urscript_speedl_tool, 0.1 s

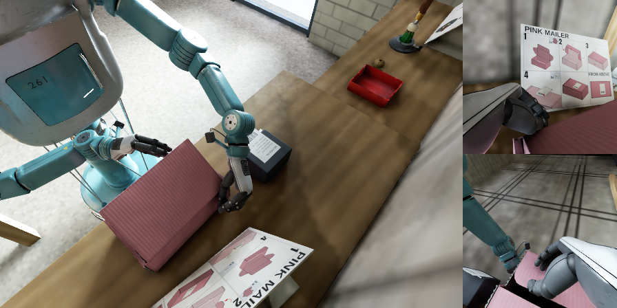R -184 595 380, 91 40 -9, 35 -88 -32, 30, tips 15 26 124, 21 70 126, 4 72 125. L -29 661 254, -55 67 -50, -67 0 74, 0, tips 14 -43 124, 22 -51 126, 4 -50 125. Base. Camera 1516, -1 85 53, 100 1 0

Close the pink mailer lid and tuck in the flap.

speedl(in_tool([-0.017, -0.053, 0.020, 0.09, -0.02, 0.01]), a=5) # right
rq_move(163) # right
set_thumb([0.000, 0.000, 0.000]) # right
set_index([0.000, 0.000, 0.000]) # right
set_middle([0.000, 0.000, 0.000]) # right
speedl(in_tool([0.000, 0.000, 0.000, 0.00, 0.00, 0.00]), a=5) # left
rq_move(255) # left
set_thumb([0.000, 0.000, 0.000]) # left
set_index([0.000, 0.000, 0.000]) # left
set_middle([0.000, 0.000, 0.000]) # left
set_base([0.000, 0.000, 0.00])
